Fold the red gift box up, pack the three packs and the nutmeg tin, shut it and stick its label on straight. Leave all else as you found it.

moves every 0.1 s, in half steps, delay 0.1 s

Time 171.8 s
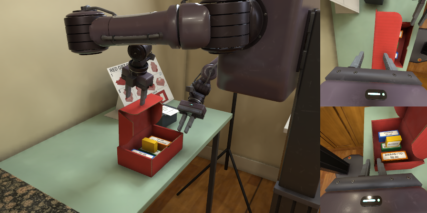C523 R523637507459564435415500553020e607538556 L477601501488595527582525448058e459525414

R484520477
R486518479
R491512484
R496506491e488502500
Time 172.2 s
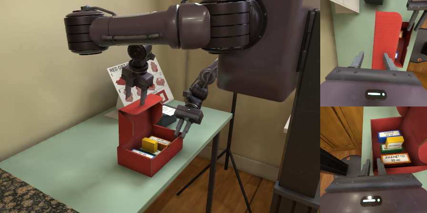C523 R520642503459564435415499553020e603542556 L477601501488595527582525448058e459525414

Re487498502
hold
R502498498500500500480
hold
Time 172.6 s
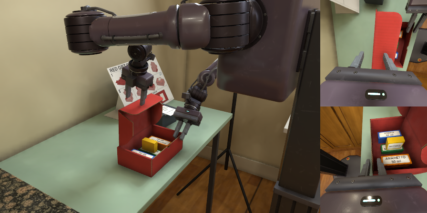C523 R519642502459564435415499553020e601542556 L477601501488595527582525448058e459525414

hold
hold
hold
hold
hold
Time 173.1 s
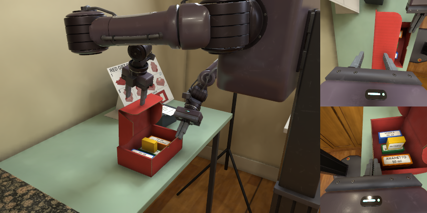C523 R520642502459564435415499553003e601542556 L477601501488595528582525448058e459525414

hold
R485498505500498500500 L484502501502496500500
R467498514500496500500 L466502506500494500500
R443498524502492500500 L446504508500490500500
R431498530502490500500 L435502512500488500500
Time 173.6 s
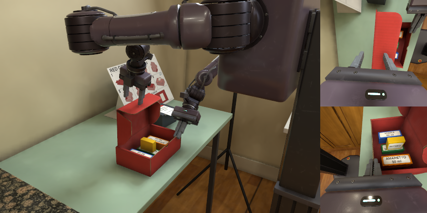C523 R518642503460564434414500552003e598542556 L475601502488595528583525450058e459525414

R441498523502490500500 L441502509500490500500
R458498516502494500500 L460502505502492500496
R480498506 L486508497500496500500
L508514491499498496500
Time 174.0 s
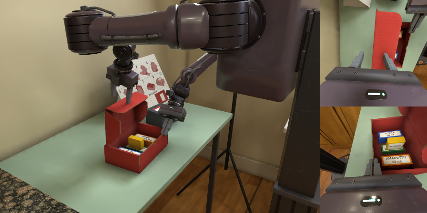C523 R504642510466564431411500545003e586544555 L462601505487596526587524456058e459525414

R500498498 L516518489497500493500
L519520487497500495495
L523524486500500500500e500506498
L528524483503500505500
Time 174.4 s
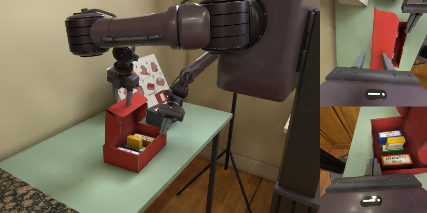C523 R503642510465564432411499545003e585544554 L465604503490596524587520456049e460527414

L528520483504500509500
L528520483504500509500
L526522483504500509500
L526524483502500509495
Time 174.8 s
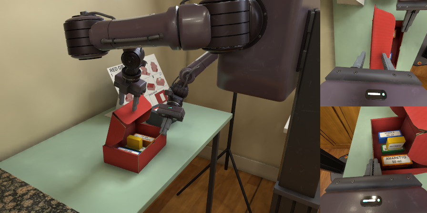C523 R503642510465564432411500545003e585544554 L471608500486595527586525456049e459528412

L528528481503498507500
L532534482505500507493
L532542480504500509500
R500498498500500500511 L528542483504500509497
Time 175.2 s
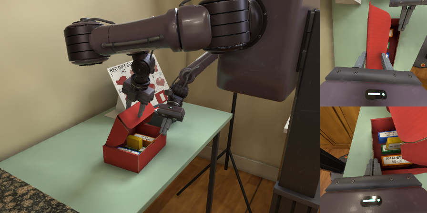C523 R503642510465564432411500545003e585544554 L477614497480593530585532457044e460532411

L525544485506500511500
L521544486507500516496
L519542487508500520500
L516538489512500523500e508520510
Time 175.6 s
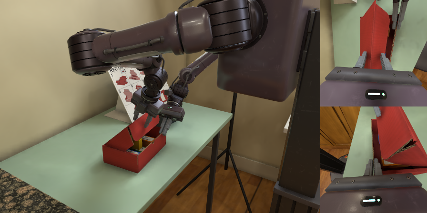C523 R503642510465564431411500545012e585544554 L483622494472590534581541459041e461537411

R504496501 L514532490514500525500e510516514
R507490503 L512528490512500525497e511514518
R510476514 L512530490509500518500
R514466525 L512532490504500511500
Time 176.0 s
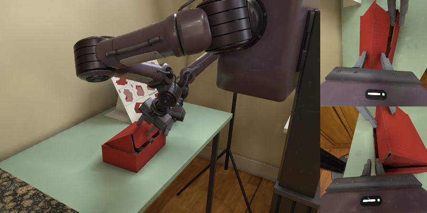C523 R505642511466565432411501545014e585543555 L485628493455579542571560464043e463541414

R512472523 L505522493503500505500
R510486512 L503508494502500502500
hold
hold
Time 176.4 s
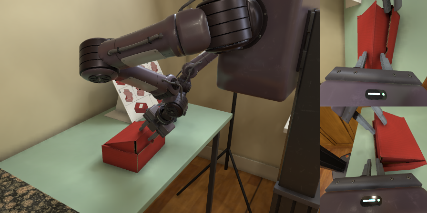C523 R507637515465564432411500545014e589540556 L487632492450575544568565466040e464542417

hold
hold
hold
R503492507
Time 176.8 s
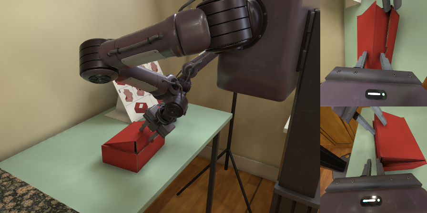C523 R507637515465564432411500545014e589540556 L487632492450575544568565466040e464542417

R505484517502500500500 L498500498500500498508
R511476529509504504500 L491506496494500489500
R516472536517508507500 L485510495490498478516
R516474532524512511500 L493510495487498473500
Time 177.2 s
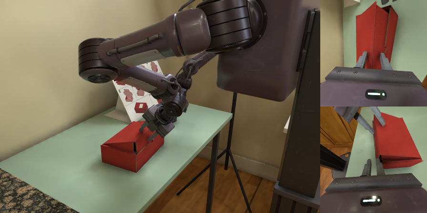C523 R508634519464566434411497546014e593537557 L486633492453577543570562465039e464542415

R515478525528516512500 L507504493487500471514
R516482521530518514500 L514500492487500471500
R519484520530518514516 L512498492485500471500
R519488520530518512500 L512500492485500471500
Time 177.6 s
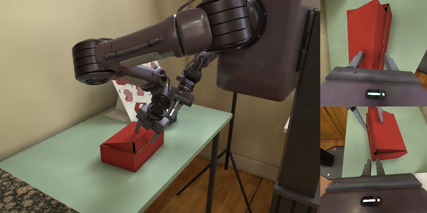C523 R511630525453573450417482552014e607532558 L486635491468588535580545461064e462542411

R518492522530516512500 L509502494487500471500e497490504
R518494522530516514500e536488493 L507504493487500473500e499494506
R520496524530518514500 L507506493488500475503e503502507
R519496526530518514500 L507510495490500478500
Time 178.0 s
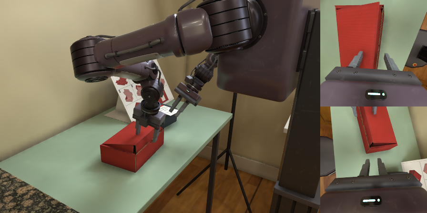C523 R516628531439576478428459556030e618529556 L488635490491597524588519457064e462540411

R522498525530518512500 L505512495491500482500
R522498525532518512500 L503512496492500486500
R520498524530516514500 L503512496494500489500
R522498525530516514500 L503512496497500493500
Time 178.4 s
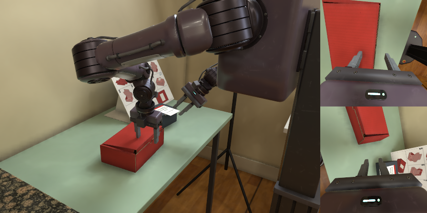C523 R520627537431572505440440553030e624529554 L489637490505598517590503456067e463542412

R522496525530518514500 L501514496
R522496525532518514500 L501512496
R522496525532518514500 L500510498
R524494525530518514500 L500506498
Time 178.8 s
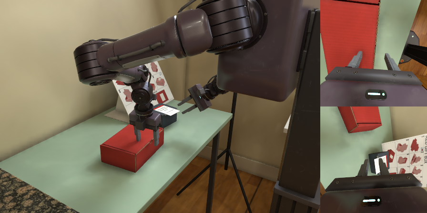C523 R525627543427561529453423544030e624533553 L489640489507599516590500456067e463543413

R521494527530518514500 L500502498
R517502530532518514500 L500492498
R510508532528516514500 L496480497500500498500
R494522529519512510500 L483462493505500497500
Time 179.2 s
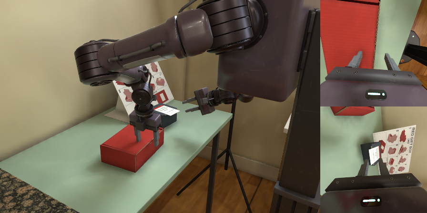C523 R530627550427545551466411530030e618544552 L489640489507599515590500456067e463543413

R479534526509506504500e472542486 L466452485507500495500
R479530516504502501500 L444456475511500494500
R486520510 L424464471516500493500
R491508502 L417472466518500491500
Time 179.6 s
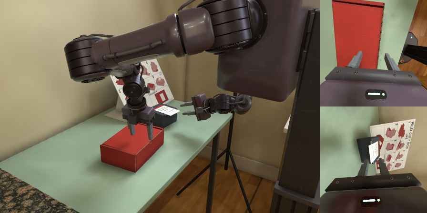C523 R527634556428537559471407523030e612553549 L482631487510597521590500456067e460539404

R498502500 L417472468520500492500e494478427
L424476471518500493500
R502498498 L439480476513500494500
L460486484509500496500
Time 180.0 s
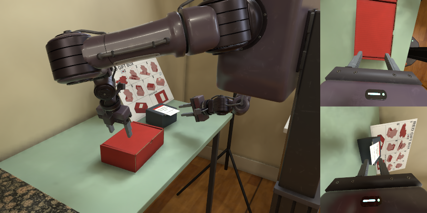C523 R526635556428537559471407523030e612553549 L463625480516593534590500456067e458534387

L478492490505500497500
L491496496
L496496497
hold
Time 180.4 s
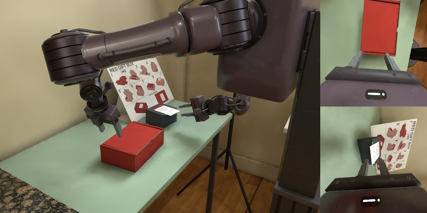C523 R526635556428537559471407523030e612553549 L457624478519591538590500456067e458533383

hold
hold
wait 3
R495502503500500500494
R488506508
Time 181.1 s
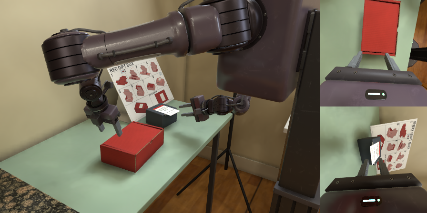C523 R526635556428537559471407523030e612553549 L457623478519591537590500456067e458533383

R481510517
R473514521
R471514523
R474512519
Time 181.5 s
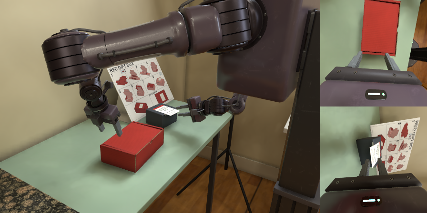C523 R522638560428537559471407523024e609554549 L457623478519591537590500456067e458533383

R483508515
R488504510
hold
hold
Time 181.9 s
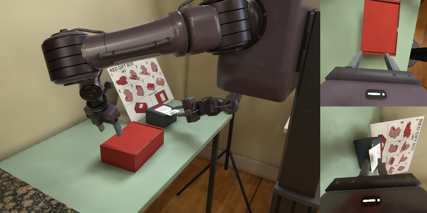C523 R517640564428537559471407523024e607556549 L457623478519591537590500456067e458533383

R502500498498500500476
hold
R500498498
hold
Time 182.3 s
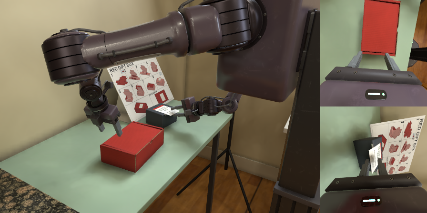C523 R517640564428538559471407524024e607555549 L457623478519591537590500456067e458533383

hold
hold
hold
hold
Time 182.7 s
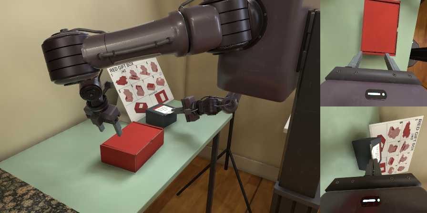C523 R516639564428536559472407524000e607555549 L457623478519591538590500456067e458533383

R505508497
R505500495498500498500
R507490493
R508476491
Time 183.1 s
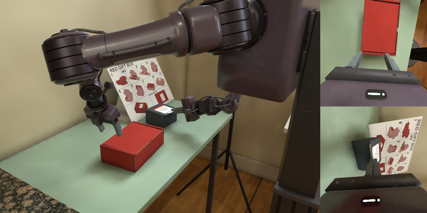C523 R516639564428536559472407523000e607555549 L457623478519591537590500456067e458533384

R510466492e510474512 L503496496502500500500
R505460495
R502458498
R503454496
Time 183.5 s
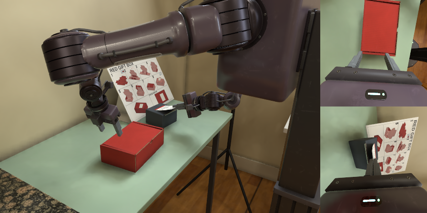C523 R518632563428537559471407524000e610551551 L457623478519591538590500456067e458533383

R505448493
R507444485
R503444474500498500500
R484462454500494500500
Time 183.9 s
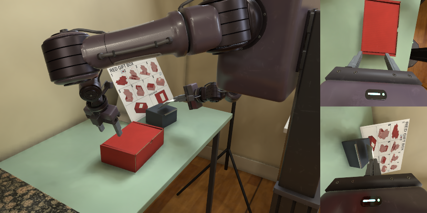C523 R519621562428537559471407524000e615545553 L457623478519591538590500456067e458533383

R464484434502492500500e464522499
R451498425502492500500e446538496
R447500425500490500500e447540492
R448500423500490500500e447540488
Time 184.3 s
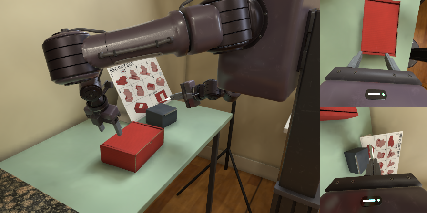C523 R512617549425537555470407522000e610548552 L457623478519591538590500456067e458533383

R450500423500490502500e444540483
R452502423500490502500e445538481
R452502423500490500500
R449500425500492498500
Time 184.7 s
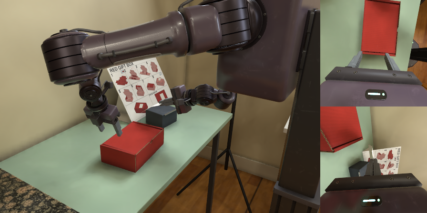C523 R500617533421537549469407520000e598557549 L457623478519591538590500456067e458533383

R449500425500492500500
R455504428500492500500e447530469
R460510433500492500500e451526470
R469516441e457526467
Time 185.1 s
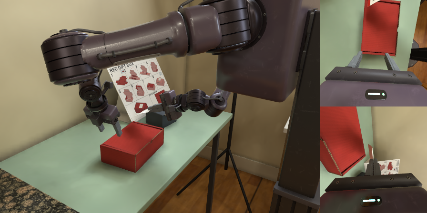C523 R488618517418538544467407518000e587565543 L457623478519591538590500456067e458533383

R477520451500496500500
R486516467
R494512480
R498508489
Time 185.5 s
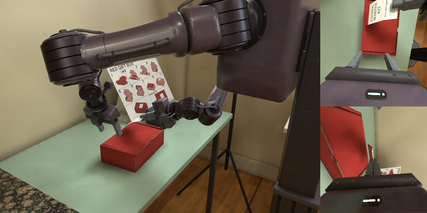C523 R482622506417537542466407517000e579570536 L457623478519591538590500456067e458533383

R501504494
hold
R502498498
hold
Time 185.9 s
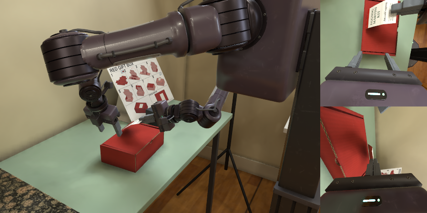C523 R482623504417538541466407517000e578571534 L457623478519591538590500456067e458533383

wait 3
R504498501
hold
R504498501
hold
hold
R502506498 L505500507500500500460
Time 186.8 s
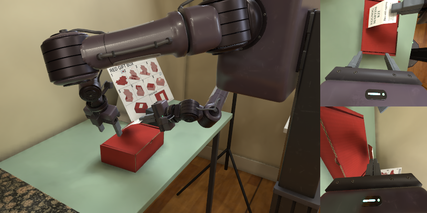C523 R482623505417538541466407517000e579571535 L457623478519591538590500456067e458533383

R504514499 L508502520500500500460
R507520497 L513504539500500500460
R509522498 L518506556
R513524498 L522508574500500502460
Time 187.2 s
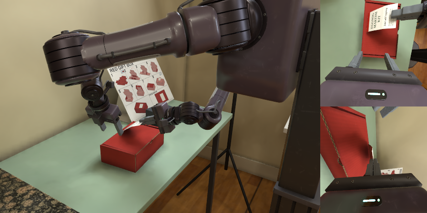C523 R482625504417538541466407517000e579572533 L457624481519590538590500456065e458534387

R513522496 L526510585500500502460
R511522494 L527514583500500500471
R511522494 L527518572e515512580
R511520496 L524522557
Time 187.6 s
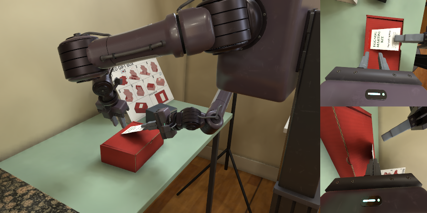C523 R484631504417538541466407517000e580574531 L463627500519591538590500456027e460538404

R509514496 L520524547
L515522529
L510512514
R500500498 L505506505
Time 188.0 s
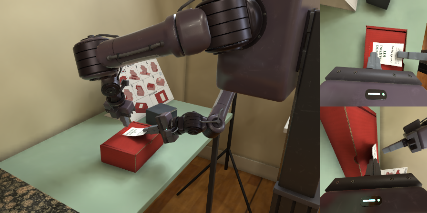C523 R486635503417538541466407517000e580575530 L467632511519591538590499456000e463541415

L504502501
hold
hold
L500506500
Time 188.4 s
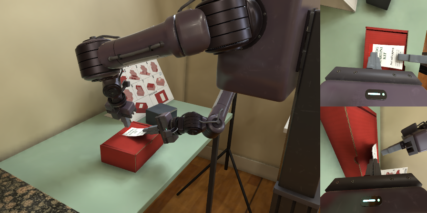C523 R485635503417538541466407517000e580575530 L468633512519591538590500456000e464541416

L500514500
L500522498
L498524498
L500522500
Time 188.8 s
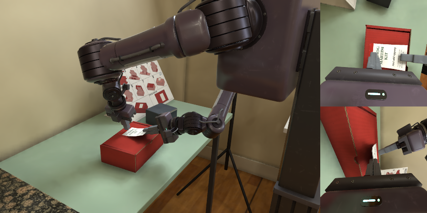C523 R485635503417538541466407517000e580575530 L467637512519591538590500456000e465543417

R502498498500500502516 L500516500
L502510498
R502500498500498500500
hold
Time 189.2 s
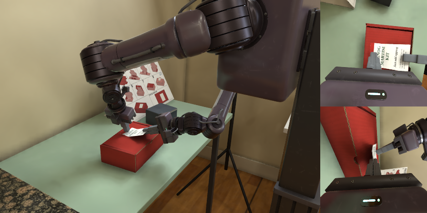C523 R485635503417537541467407517000e580575530 L467639512519590538590500456000e466544418

R502498498
hold
R505498497
R511500494e496500501
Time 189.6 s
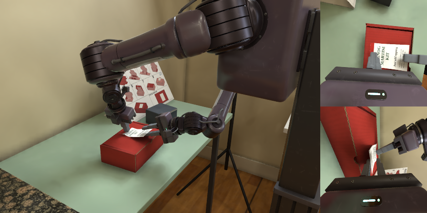C523 R485635503417537541467407516016e580575530 L467639512519590538590500456000e466544419

R516502493
R522502490
R531502486e518512489
R536504482e531518486
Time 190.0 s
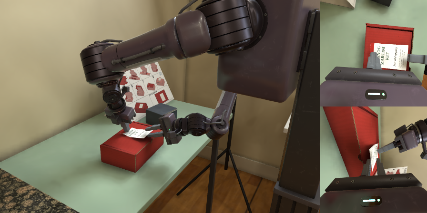C523 R490635501417537541467407516016e581576530 L467639512519590538590500456000e466544419

R538504481500500500484e538520483
R536512482e537520479
R529524485e535520476
R516538493e528520473
